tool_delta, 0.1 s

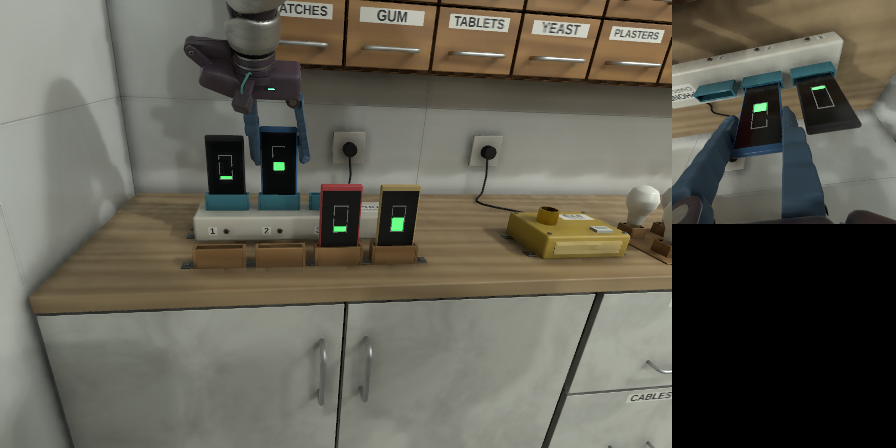R -136 171 745, -6 88 47, -99 1 -13, 74. Camera 1206, 2 38 92, 100 -5 0

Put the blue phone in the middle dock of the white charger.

R502500504500500500484
